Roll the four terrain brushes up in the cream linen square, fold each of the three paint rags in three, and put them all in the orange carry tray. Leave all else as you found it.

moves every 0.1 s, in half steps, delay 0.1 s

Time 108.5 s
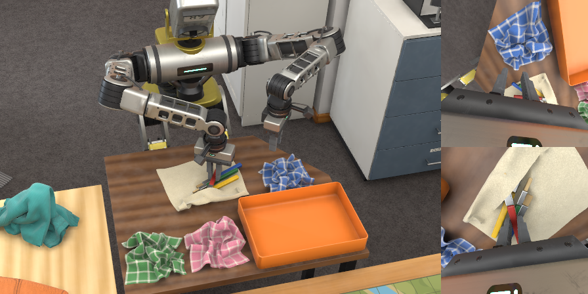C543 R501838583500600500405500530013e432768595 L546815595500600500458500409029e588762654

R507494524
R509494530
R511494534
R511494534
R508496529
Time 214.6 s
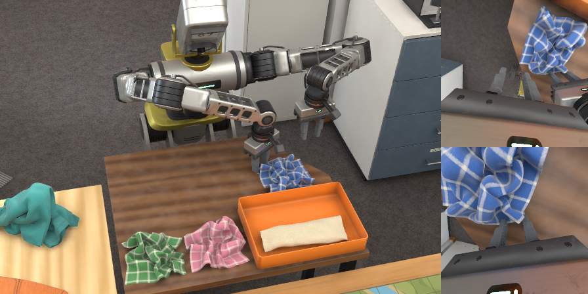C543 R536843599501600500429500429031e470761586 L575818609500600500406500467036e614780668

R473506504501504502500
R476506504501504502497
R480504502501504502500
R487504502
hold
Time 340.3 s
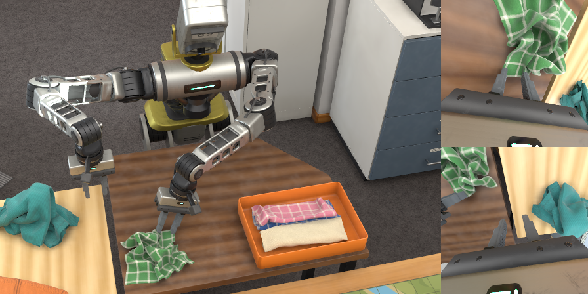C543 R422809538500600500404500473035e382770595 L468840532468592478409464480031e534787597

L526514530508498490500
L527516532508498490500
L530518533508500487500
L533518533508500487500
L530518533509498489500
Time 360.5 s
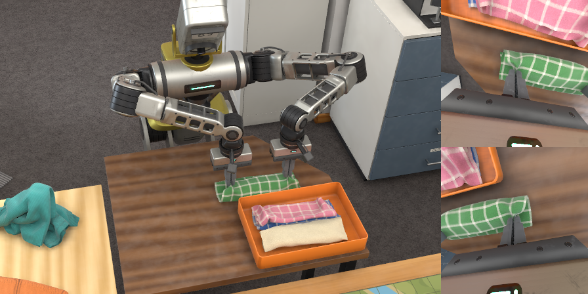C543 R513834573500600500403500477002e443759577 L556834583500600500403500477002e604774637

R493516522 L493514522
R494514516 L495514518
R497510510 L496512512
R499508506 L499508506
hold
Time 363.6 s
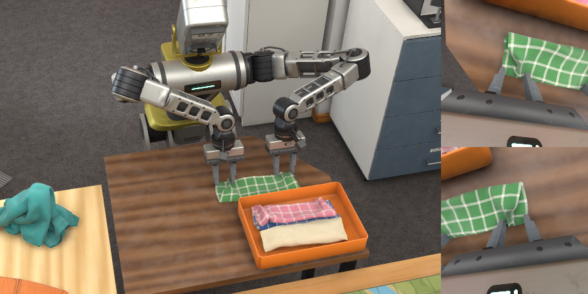C543 R509841580504598480402500480038e445751582 L555841592504598480402500478038e609777647

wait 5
R499504498 L500504497
R499506498 L500506497
hold
R502506499500500500495 L500506497500500500494
L498506497
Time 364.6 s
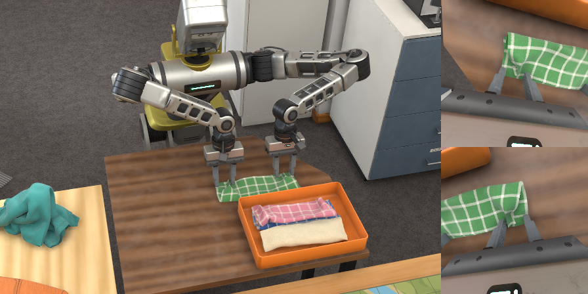C543 R509842580505598480402500480038e445752582 L555842591505598480402500478038e609777646

R504506499500500500493 L496506498500500500495
R506504501 L496506498
R506506501500500500494 L496506498500500500495
R506506501 L496506498
R504504499501500502495 L496506498500500500494
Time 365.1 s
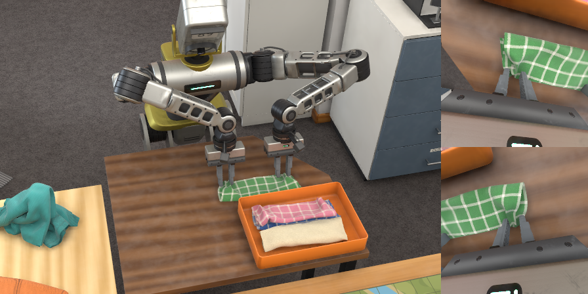C543 R510842580504598479402500480021e446752582 L554842591505598479402500478022e609777645

R506506501 L494506499
R506506501500500500494 L494508499501500502495
hold
R504506499502500499497 L496506498500500500496
R506506501 L494506499
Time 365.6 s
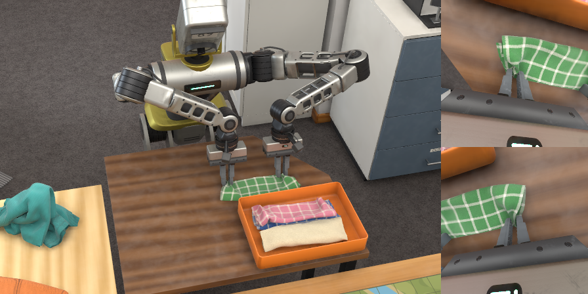C543 R511842580504598479402500480007e447752582 L553842591504598479402500478007e608777644

R506506501500500500495 L494508499
R506506501
R504506502 L496508498
hold
R503506500 L497508500
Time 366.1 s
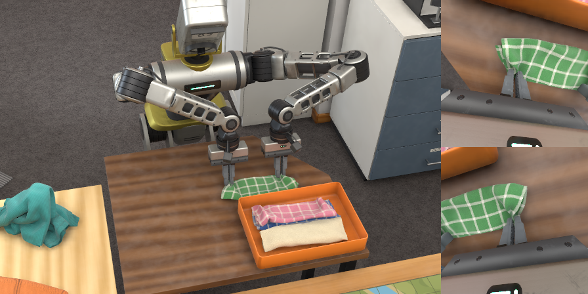C543 R512842581504598479402500480004e448752582 L552842590505598479402500478006e608777643

hold
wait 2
R501502502 L500504500503500500500
R501498502503498500500 L500500500
R500490500 L500492500503500500500
R500482500502496499500 L502482499503500500495
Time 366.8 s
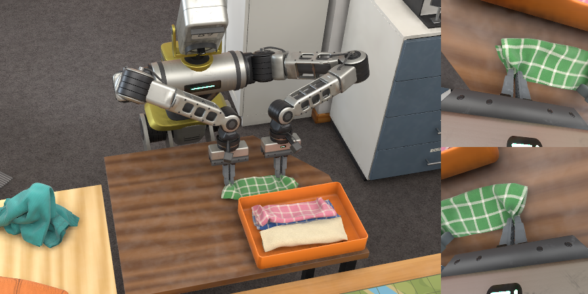C543 R513842581504598480402500479004e448753582 L552842590505598480403500478006e607777643

R499474498 L503474498501500502500
R498470497500498500500 L503470498
R501466494 L505466497
R503464493500498500500 L505464497
R501468494 L505468497
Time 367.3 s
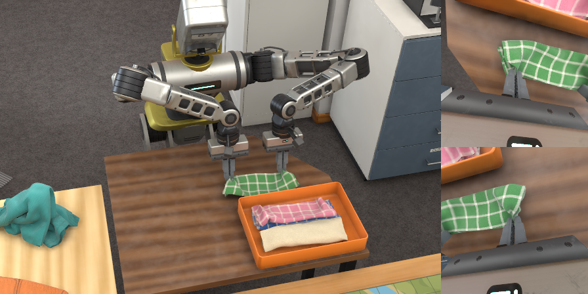C543 R513835580505598481403500477004e445751583 L553835590504598481403500478003e607774645

R499478496 L503478498500498500500
R500490497 L502490499
L502498499
R500500500
L500500500
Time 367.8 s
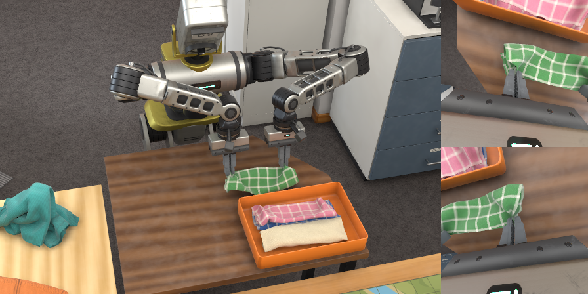C543 R513830579505598481403500477004e443750583 L554830589504598481403500477003e607773645

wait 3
R500490500 L500492500
R503480498 L502480499
R507464493e497486510 L505464494
R510452486500498500500 L511452488
R513448484 L513448484500498500500
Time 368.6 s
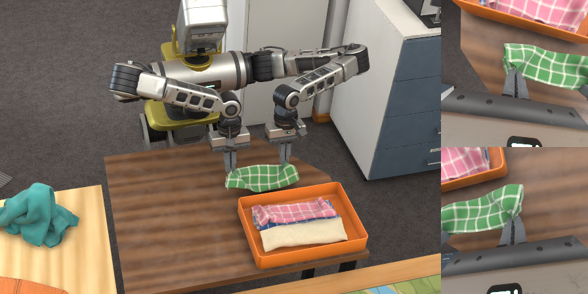C543 R513825579505598481403500477004e443748584 L554826589504598481403500477003e607772646

R515450480 L517450479e491478501
R520450473 L522448475
R525448470497500500500 L525448470499500498500
R532448463 L532450463498500497500
R535450456496500498500 L537452455496500498500
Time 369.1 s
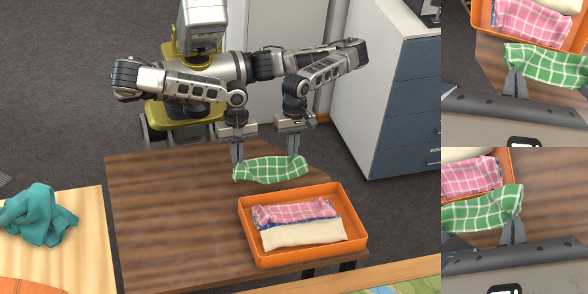C543 R518811572505598481403500476004e444747586 L559811583504598481403500476003e605767646

R539462451494502499500 L540462450494502499500
R541474447493502497500 L541474447493502497500
R543486440490500497500e545514505 L543486440490500497500
R542494434488500496500e545516505 L543492433488500496500e491500484
R540498432485500496500 L542496431485500496500e491500484
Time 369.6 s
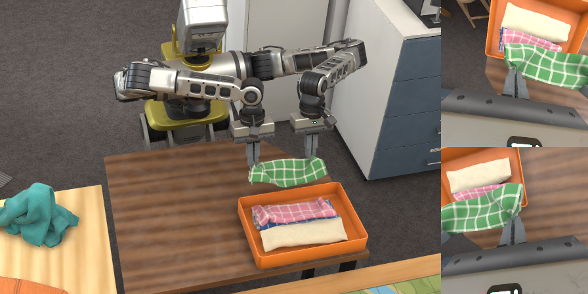C543 R529802559506597476403500476004e455749587 L570802569506597476403500477003e603766642

R536500433485500496500 L536500433485500496500e493504483
R530508438485500496500 L531510439485500496500e496510481
R526518443485500496500 L526518443486500498500e497512482
R522528448485502496500 L521528446486500498500
R519534455488502496500 L520534452488500496500
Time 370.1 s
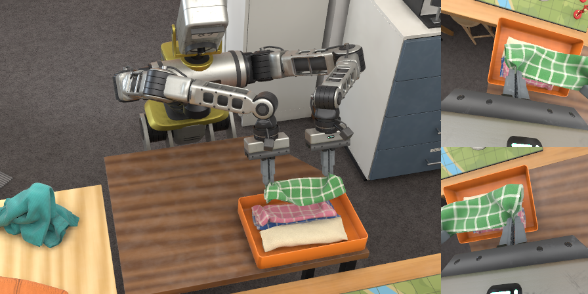C543 R538803542509593463403500476004e465756587 L579804551508593464403500477003e601767637

R515530465492500499500 L515530465490502497500
R508522477494500499500 L507522478
R503512490 L503512490497500500500
L500504497
hold
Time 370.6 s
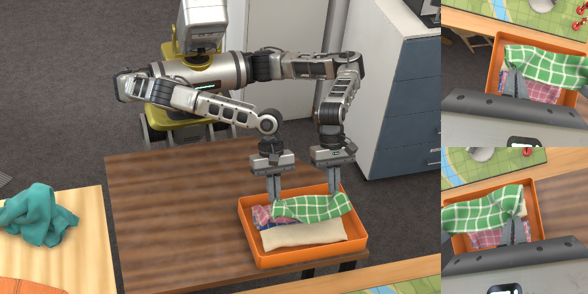C543 R541810533510590457403500477004e469761585 L583811543510590457402500478003e601771634

hold
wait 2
R500504503 L500506503
R499512506 L499512506
R497520510503500500500 L498520511503500500500
R496526515506500501500 L496526515507500503500
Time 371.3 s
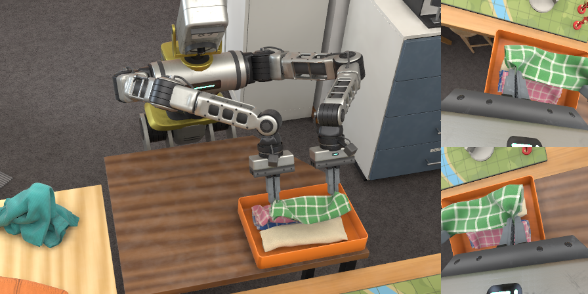C543 R541812534510590457403500477004e469761585 L582812544510590457402500478003e602772635

R495528521510500500500 L496528522510500503500
R494528526511500502500 L495528528511500502500
R493526532514500502500 L493526532514500502500
R493526532515500504500 L493526532517500503500
R493528532518500505500 L492528530517500503500
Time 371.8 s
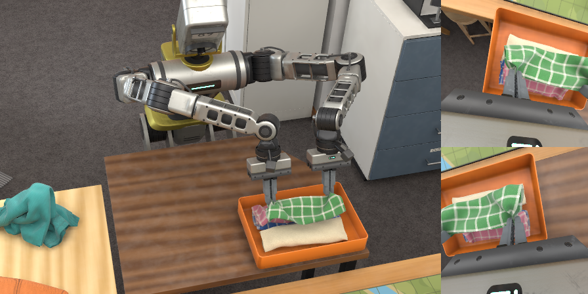C543 R539819541508594466403500477004e467762583 L581820551507594466403500478003e603774636

R492530530518500505500 L494530529517500503500
R494530526515500504500 L494532526515500504500
R494530523514500502500 L494532523515500504500
R495532521514500502500 L495530521514500502500
R496530515512500504500 L494528516511500502500
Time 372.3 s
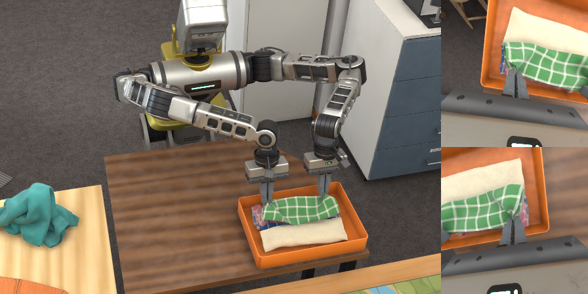C543 R538828548505598480403500477004e467766581 L579828558504598481402500478003e604776636

R499528513511500502500 L496528512511500502500e497502495
R498526511508500501500 L497528510511500502500
R497520507506500501500 L497518507507500503500
R500512503506500501500 L498512504
L500506500
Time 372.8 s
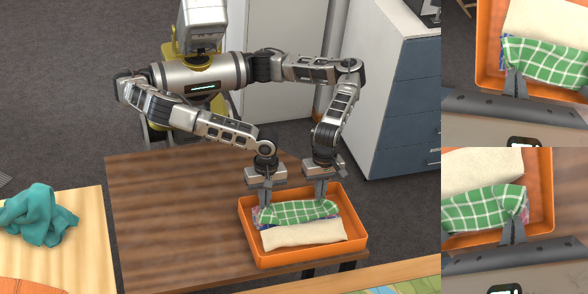C543 R537834551503599488403500478004e467770580 L578834561502599489403500478003e603777634

R500502500
L500500500
hold
L500500500502500499500
R501504502 L500504500
R501508502 L498508501503500500500
